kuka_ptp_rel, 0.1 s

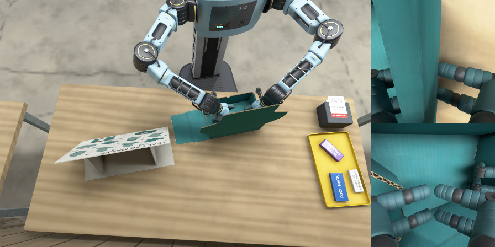R joints 96 43 -108 95 115 -55 -48, 497 -82 842, 0 48 -88, 0 88 48, 3, tips 18 -10 109, 19 9 109, -19 9 109, -19 -9 109. L joints 98 25 -117 88 103 -60 -32, 498 70 786, 0 -14 -99, -1 99 -14, 4, tips 19 10 106, 19 -10 105, -19 -10 105, -19 10 107. Torso joints 607. Base. Camera 839 -348 1857, -32 6 -95, 19 98 0

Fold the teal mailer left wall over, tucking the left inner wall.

R: GRIP(2.6)
L: PTP_REL {A1 0.54, A2 -2.25, A3 -0.72, A4 -1.09, A5 -0.52, A6 -2.08, A7 1.38}
L: GRIP(0.0)
L: SET_index({index_x 0.0, index_y 0.8, index_z -1.3})
